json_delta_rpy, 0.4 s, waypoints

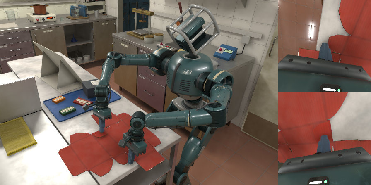R 579 -73 19, 18 21 -96, 5 -98 -20, 0. L 578 182 14, 18 2 -98, 1 -100 -1, 0. Base. Camera 979 721 751, -54 -68 -50, -79 61 3

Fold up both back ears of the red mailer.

{"right": {"position": {"x": 0.4, "y": 2.0, "z": -8.2}, "rotation": {"roll": 0.4, "pitch": 0.2, "yaw": 0.1}}, "left": {"position": {"x": 1.4, "y": -12.1, "z": 12.4}, "rotation": {"roll": -4.5, "pitch": -0.2, "yaw": -1.0}}}
